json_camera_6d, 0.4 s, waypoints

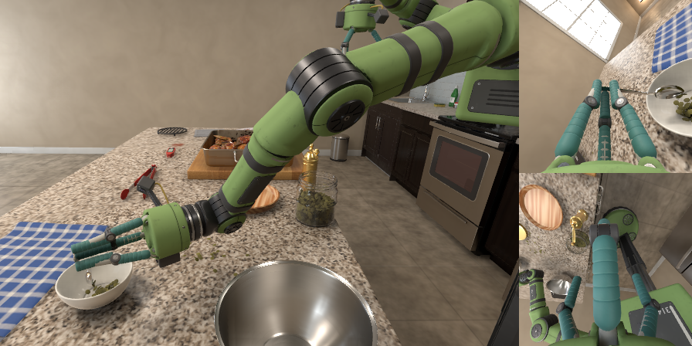R 267 -302 791, -1 93 36, 70 -25 67, 102. L -255 119 407, -84 20 -50, -49 12 86, 15. Camera 403, 1 -93 -36
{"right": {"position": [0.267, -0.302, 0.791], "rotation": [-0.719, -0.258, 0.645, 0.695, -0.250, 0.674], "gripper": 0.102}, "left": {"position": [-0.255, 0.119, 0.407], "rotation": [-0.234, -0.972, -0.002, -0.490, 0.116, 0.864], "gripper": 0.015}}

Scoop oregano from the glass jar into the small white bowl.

{"right": {"position": [0.267, -0.302, 0.791], "rotation": [-0.719, -0.258, 0.646, 0.695, -0.250, 0.674], "gripper": 0.102}, "left": {"position": [-0.245, 0.109, 0.409], "rotation": [-0.267, -0.963, -0.046, -0.518, 0.103, 0.849], "gripper": 0.000}}
